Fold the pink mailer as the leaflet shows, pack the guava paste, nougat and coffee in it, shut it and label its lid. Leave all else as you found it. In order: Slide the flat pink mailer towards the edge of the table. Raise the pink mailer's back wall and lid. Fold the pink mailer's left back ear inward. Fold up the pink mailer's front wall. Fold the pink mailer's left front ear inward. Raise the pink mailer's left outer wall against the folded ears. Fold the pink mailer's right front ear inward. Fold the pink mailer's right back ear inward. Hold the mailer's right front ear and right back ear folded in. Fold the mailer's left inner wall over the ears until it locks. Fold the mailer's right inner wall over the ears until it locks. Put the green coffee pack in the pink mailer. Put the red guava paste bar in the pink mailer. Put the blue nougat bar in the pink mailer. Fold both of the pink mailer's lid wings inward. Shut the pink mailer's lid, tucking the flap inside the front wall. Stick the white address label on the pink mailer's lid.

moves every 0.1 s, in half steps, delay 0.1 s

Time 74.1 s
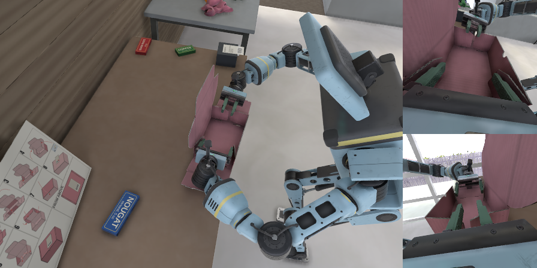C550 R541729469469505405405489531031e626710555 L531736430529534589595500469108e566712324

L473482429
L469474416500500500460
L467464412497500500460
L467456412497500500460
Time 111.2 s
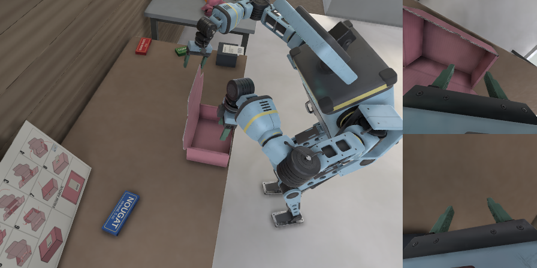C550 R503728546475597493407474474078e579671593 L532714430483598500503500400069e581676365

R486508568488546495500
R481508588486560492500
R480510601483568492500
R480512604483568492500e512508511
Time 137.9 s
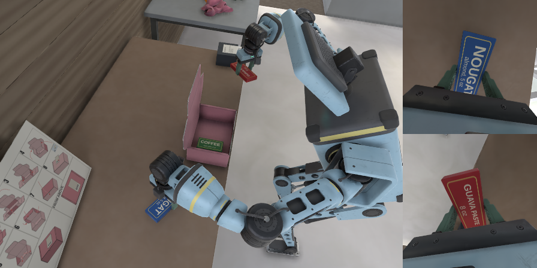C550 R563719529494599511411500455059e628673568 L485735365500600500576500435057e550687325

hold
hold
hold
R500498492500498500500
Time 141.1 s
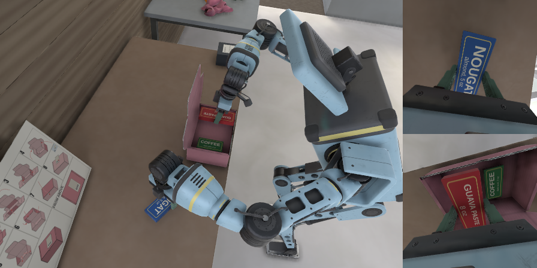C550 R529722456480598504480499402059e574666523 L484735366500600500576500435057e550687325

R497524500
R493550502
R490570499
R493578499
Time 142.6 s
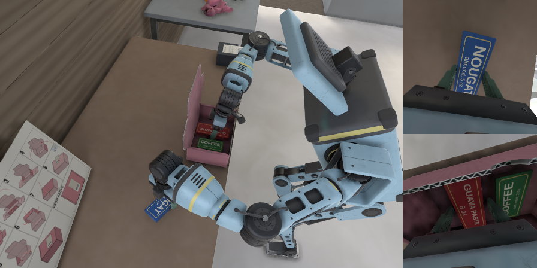C550 R527747456480598504480500402075e571679522 L484735366500600500576500435057e550687325

R500484500 L516490509500498500500
R503460500 L533476520500496500500
R506438500 L554466531500494500500
R510420501e510452504 L571458541500490500500e508496486
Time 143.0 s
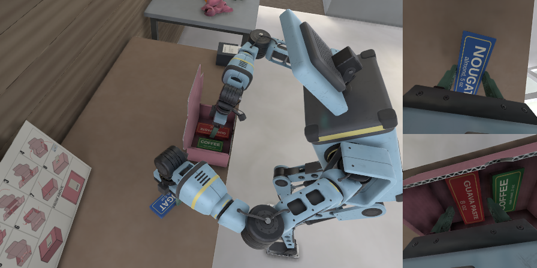C550 R527741456480598504480500402075e572677523 L489732369500600500577500436057e551686323

R519416506e513448509 L580452547500490500500e511482483
R536430517 L583454549500490500500
R556454530 L583460552501488499500
R572474543 L577468564501486499500
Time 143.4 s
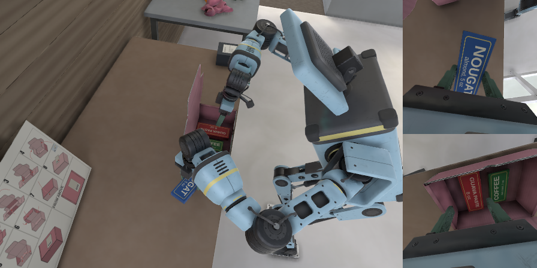C550 R533724459480598504480500402075e575668526 L507722379499600500582500443057e553683319

R584492553 L575480572500484500500
R591498557 L568490582500484500500
R591500557e558494564 L563496588501482499500e474488549
R583502552501500499500 L556500593501480499500
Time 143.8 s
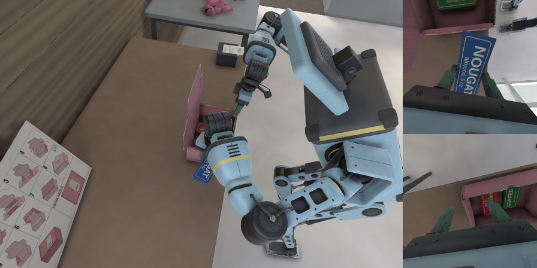C550 R552722470479598504480499402075e585666540 L523718396499600500588501453057e551681323

R574502544 L548500596500480500500
R551500531 L533500599500482500500
R529500519 L518502601500482500500
L501506602501482499500
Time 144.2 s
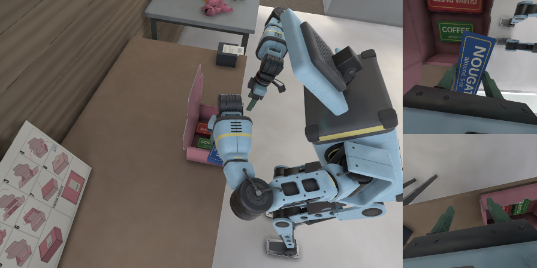C550 R566722479479598504480500402075e596665551 L532719417499600500594500466057e544679339

L488510601501484499500e485494593
R500500500 L482510587500486500500
L483508571501488501500
L488506546501494501500
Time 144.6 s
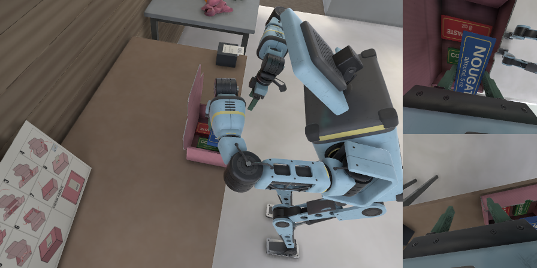C550 R567722479480598504480500402075e597665551 L530721438500600500598500478057e540678360

L492502523
L496500507500498500500
hold
hold
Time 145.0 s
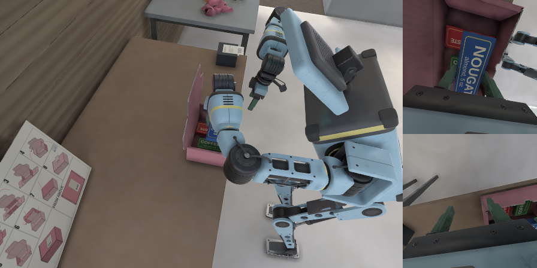C550 R567722479480598504480500402075e597665551 L529721442500600500598500481057e540678367

L499510499
L494524500
L492548500
L492566500
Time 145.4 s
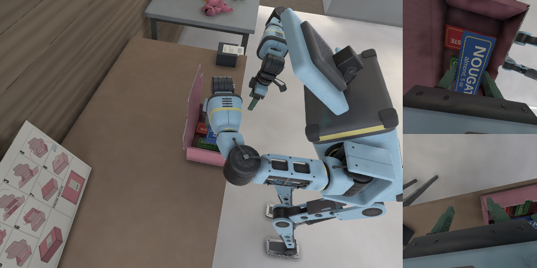C550 R567722479480598504480500402075e597665551 L528725443500600500598500481057e540680367

L494570500
L497560500
L500538500
L501520499501500501516
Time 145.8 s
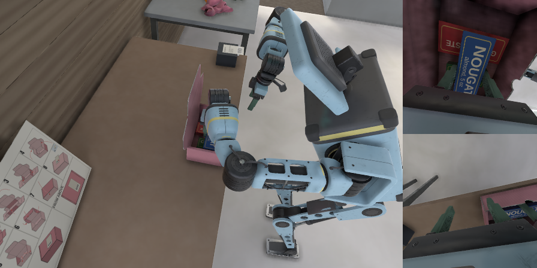C550 R567722479480598504480500402075e597665551 L527740443500600500598500481057e540687366

L500508500
L500502500
hold
hold
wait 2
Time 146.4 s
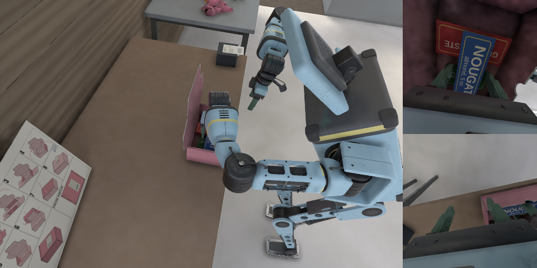C550 R567722479480598504480500402075e597665551 L527741443500600500598500481073e540689366

hold
R494500503496504502497 L500494500
R485500508487510502500 L500484500
R465500520473524502497 L501460499
R447500530461538504500 L504438498500500500497
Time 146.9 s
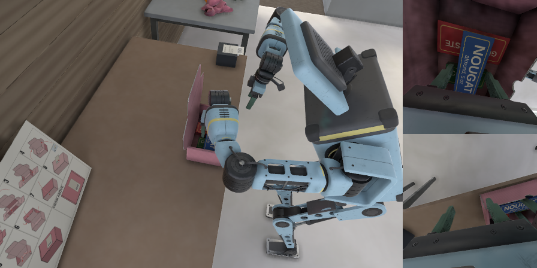C550 R564722480479598498474493404070e599667553 L527739442500600500598500481073e540688366

R432500541449550502497 L507422493509502503500
R422498545441556499500 L511418480519504506497
R420496548436556495497e564538534 L510424460536508511500
R420494548436554490500 L508432445554512518497e524506350
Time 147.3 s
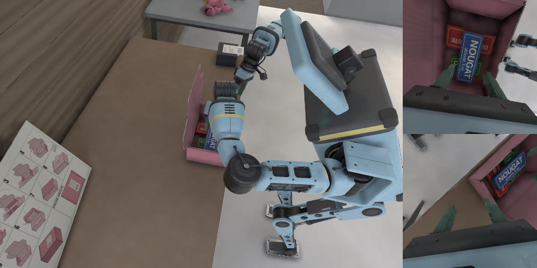C550 R549722490472591469441458431064e613677564 L529721439496599511597506478067e540681360

R418490547436550484500 L509438432566516523500
R418488544434544480500 L509440429570516527497
R417482537434542474500 L506442429569514526500
R412470527434540469500 L500438432567512521497
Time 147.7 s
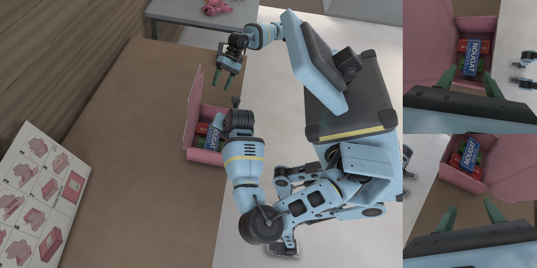C550 R531720501467571439417446483064e620684567 L530708424483580558591536478061e550686324

R410460518431534463500 L481440447561510508500
R411452510431528460500 L456440465555510491497
R415454509436522460500 L430442484548510471500
R425458507443516464500 L415444495542512457497
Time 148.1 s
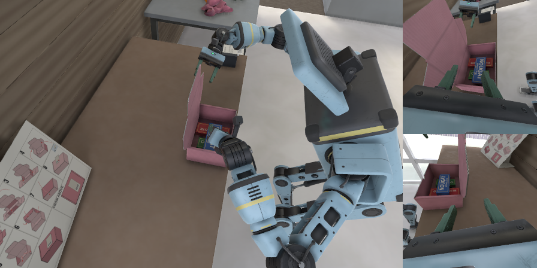C550 R512711504466543416407476526064e609690562 L524694414487546588589544490055e568694303

R446468505459512473500 L412444501536514452500
R468480503475506483500 L417444502532516451497
R486490503487504493500 L427448503527518457500
R496498502496502499500 L439458501521514465497
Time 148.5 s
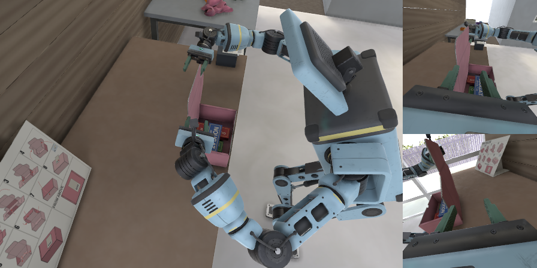C550 R502705505466525409407502536064e598693555 L505681414511522597598512487049e558700315

L460474502513508477500
L480488501507504487500
L493494499
hold
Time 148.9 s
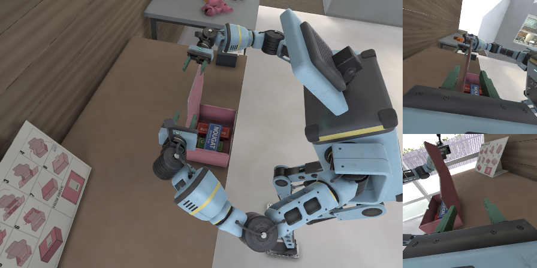C550 R501704505465524409407502536064e597694555 L498676414520511597598498480046e551700326

hold
L500502500500500500497
L499502501500500500497
L502502510
L504502523500500500477e497494503
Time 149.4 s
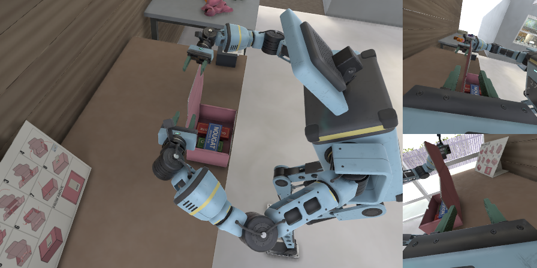C550 R501704505465524409407502536064e597694555 L498676414520510598598498481043e550700326

Re500492500 L509504546e492498514
L514504570e488504527
L516508583
L517510584
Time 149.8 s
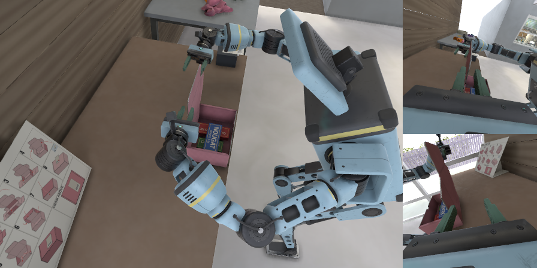C550 R501704505465524409407502536064e597693555 L500677423520510597598498480020e549700330

L515506572
L511504553500500500480
R500500497 L504504531
R500502494
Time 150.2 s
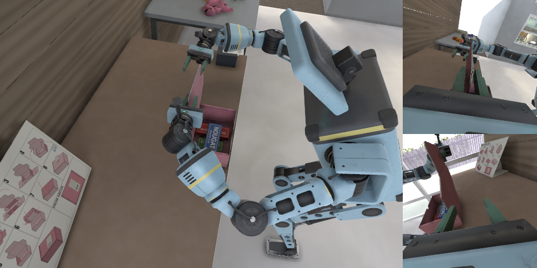C550 R501704505465524409407502536064e597693555 L503679439520511597598498480013e546701337

R499502477500498500500 L501500501
R500504459
R511502447500492500500
R528498444500486500500
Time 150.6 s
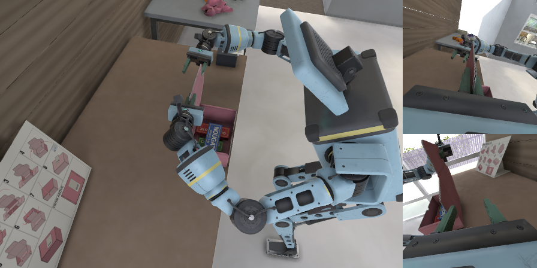C550 R501705500466524409406502535064e597693554 L503679441520511597598498480002e546701338

R542494446500482500500
R550490449500480500500
R544486432499484499500
R528484428499492499500e496490499
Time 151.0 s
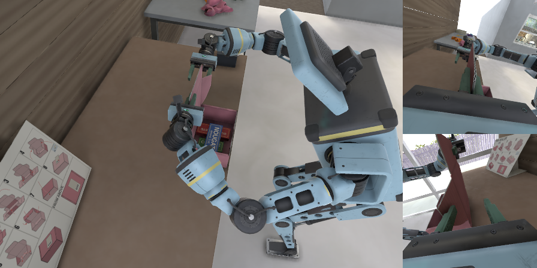C550 R509704489478525406403502523063e597694554 L503679440521511597598498479002e545701338

R512484437
R500490450500498500481
R496496469
R497498486
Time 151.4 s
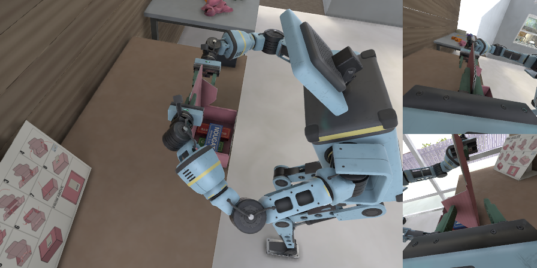C550 R513702476482525405402502519057e595692553 L503679440521511597598498479002e545702338

R503500491
R508500483500500500490
R506500479
R501500479500502500488
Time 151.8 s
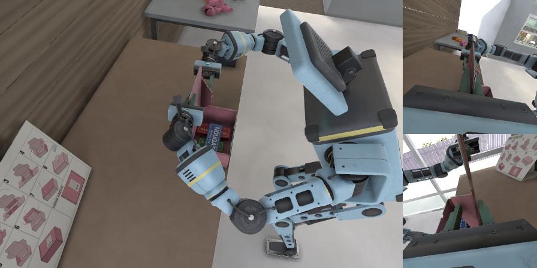C550 R513701472482525405402502519034e595692553 L503679440520511597598498480002e545702338

R494502480
R492502476499498499477
R485502478
R486502479500496500500 L493500502500494503540
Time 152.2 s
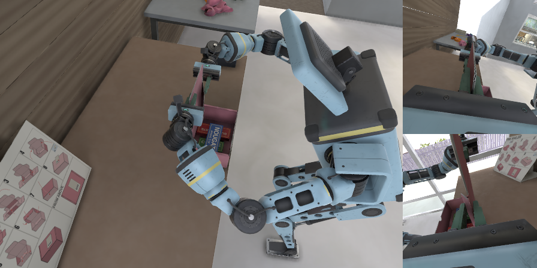C550 R511701469480524405402502521010e593692551 L504679440522511597598497478002e545702338

R489502482 L497500506501496501540
R492502485 L500500508501496501540
L497500500500496500526
hold
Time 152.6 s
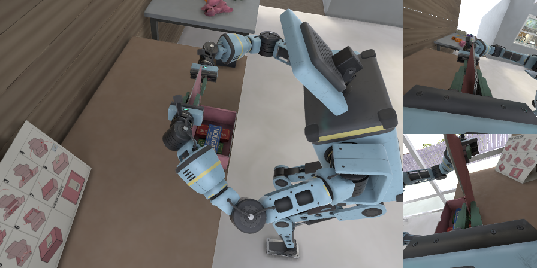C550 R509701467482524405402502519007e590693549 L503679441520510597598498480032e545702339

L497500494
R497502497 L497500489
L493498463
L488494437
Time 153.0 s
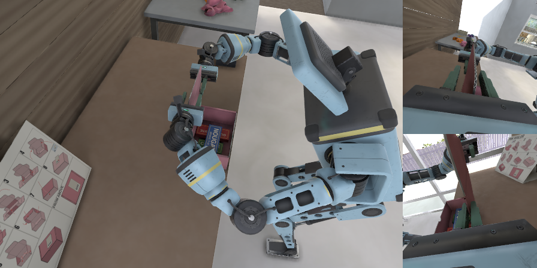C550 R509701467482524405402502519007e590693549 L503679440519510598598498481044e546702338

L481494414
L476498402499500501518
L469512401496502502500e514486464
L463530408492500500500
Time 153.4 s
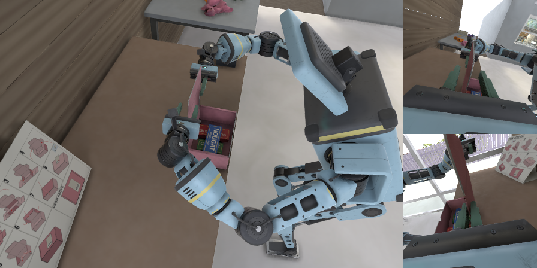C550 R509701467482524405402502519007e590692548 L500678425519510598598498481044e549701329

L456550424489496500500
L452566440489492500500
L449580458487486502500
L450584475489480503500
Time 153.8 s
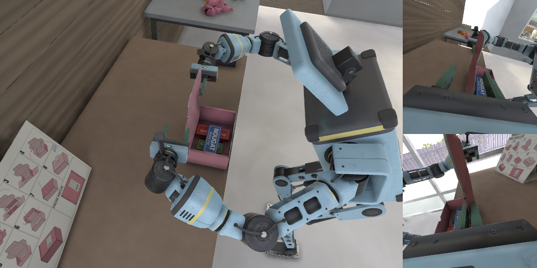C550 R509701467482524405402502519007e590693548 L491686407517517597599498483062e551700326

L460570487493482502500
L471548493494486500500
R497502497 L486524498
hold
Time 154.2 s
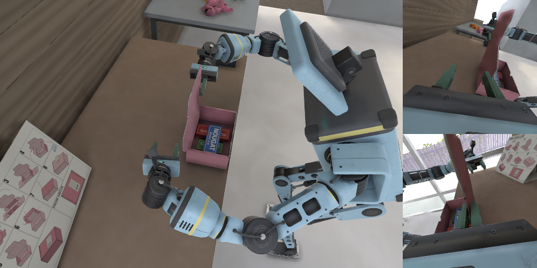C550 R509701467482524405402502519007e590693548 L481703402504524597600498497062e552704325

hold
hold
L500500497
L501500499
L510502515500502500500
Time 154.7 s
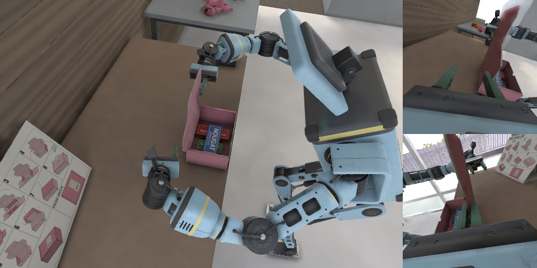C550 R509701467482524405402502519007e590693548 L481704401503525597600498498062e552704325

L521502533500506500500
L537502540500510500500
L552498535500516500500
L565492530500520500500
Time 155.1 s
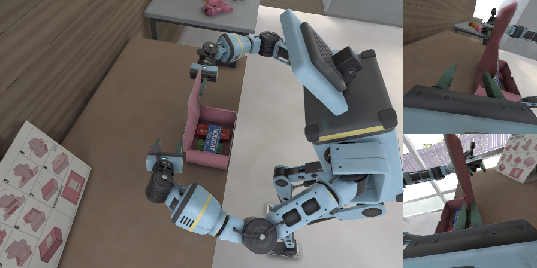C550 R509701467483524405402502519007e590693548 L485704407507525597600498493062e552706325

L568486533501518499500
L563486553501514499500
L546486559e497498506
L527488553
